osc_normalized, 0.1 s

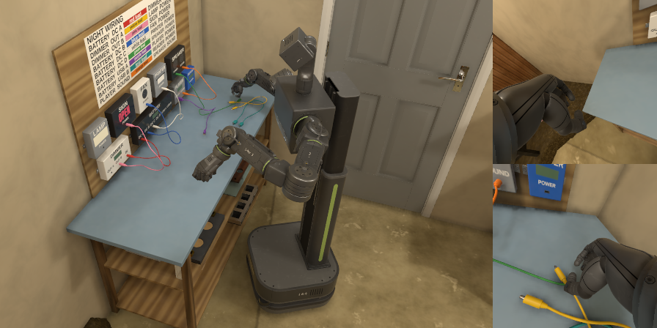R 191 -728 803, 34 15 -93, 36 -93 -2, 8, tips 14 25 90, 15 53 91, 5 37 62, -8 34 56, -18 32 50. L 471 239 1062, 5 -13 -99, -94 -35 0, 12, tips 14 -22 91, 14 -57 91, 5 -36 62, -8 -34 56, -18 -33 50. Base. Camera 583 1433 2120, -17 -75 -64, -98 19 3

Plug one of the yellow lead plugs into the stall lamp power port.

[-0.002, 0.006, 0.000, 0.001, 0.023, -0.060, 0.76, 0.000, 0.000, 0.000, 0.000, 0.000, 0.000, 0.000, 0.000, 0.000, 0.000, 0.000, 0.000, 0.000, 0.000, 0.000, 0.000, 0.000, 0.000, 0.000, 0.000, 0.000, 0.71, 0.000, 0.000, 0.000, 0.000, 0.000, 0.000, 0.000, 0.000, 0.000, 0.000, 0.000, 0.000, 0.000, 0.000, 0.000, 0.000, 0.000, 0.000]
